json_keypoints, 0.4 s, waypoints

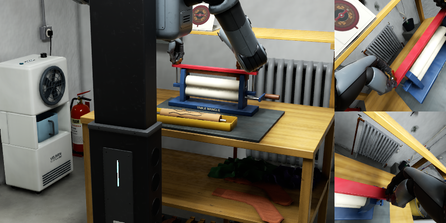R 631 -219 217, 1 1 -100, 91 -42 1, 4, tips 11 34 123, 23 43 119, 6 66 126, -13 52 120. L 646 141 215, 1 0 -100, -91 41 -1, 3, tips 22 -37 123, 25 -67 126, 6 -45 119, -13 -52 121. Base. Camera -1504 -743 673, 88 38 -29, 39 -92 0
{"right": {"points": [629.4, -219.6, 336.6, 620.3, -213.8, 216.4, 642.0, -223.9, 216.7], "thumb": [10.7, 33.8, 122.8], "index": [23.2, 42.7, 118.8], "middle": [5.6, 65.8, 126.1], "ring": [-13.0, 52.1, 120.4]}, "left": {"points": [644.7, 140.9, 335.2, 635.6, 146.2, 215.1, 656.7, 136.7, 215.4], "thumb": [21.9, -36.5, 122.7], "index": [25.3, -67.2, 126.1], "middle": [5.6, -45.0, 119.4], "ring": [-13.1, -52.5, 121.0]}, "base": [0.0, 0.0, 0.000]}

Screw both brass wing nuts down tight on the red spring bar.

{"right": {"points": [629.4, -220.0, 339.7, 617.1, -212.6, 219.5, 644.8, -225.9, 219.8], "thumb": [11.7, 30.1, 122.9], "index": [23.3, 46.6, 119.9], "middle": [5.6, 69.9, 126.3], "ring": [-13.0, 55.9, 120.3]}, "left": {"points": [644.1, 139.8, 338.6, 631.5, 146.8, 218.5, 658.6, 134.1, 218.7], "thumb": [21.5, -33.2, 121.8], "index": [25.4, -71.3, 125.1], "middle": [5.6, -49.9, 119.6], "ring": [-13.1, -57.3, 121.0]}}
